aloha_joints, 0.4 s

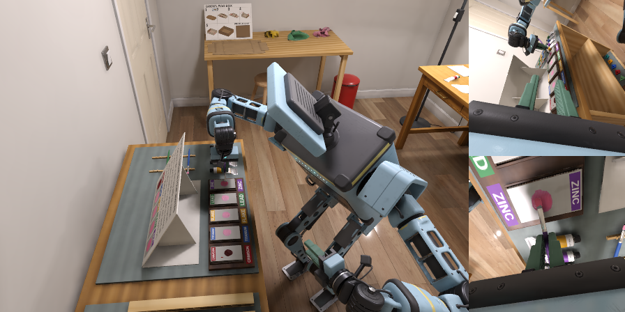R joints 137 69 -92 135 -81 104 6, 368 -317 78, -9 -17 -98, 87 -49 1, 8. L joints 70 72 -24 114 -29 71 -149, 416 231 192, -13 -97 -21, -12 22 -97, 28. Torso joints 258. Base. Camera 887 565 972, -42 -65 -63, -83 55 -1
[1.224, 1.250, -0.418, 1.995, -0.502, 1.239, -2.603, 0.26, 2.397, 1.199, -1.610, 2.351, -1.406, 1.811, 0.097, 0.07, 0.258, 0.000, 0.000, 0.000]

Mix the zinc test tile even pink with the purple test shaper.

[1.224, 1.251, -0.418, 1.995, -0.501, 1.239, -2.604, 0.26, 2.385, 1.239, -1.601, 2.328, -1.426, 1.823, 0.034, 0.06, 0.258, 0.000, 0.000, 0.000]
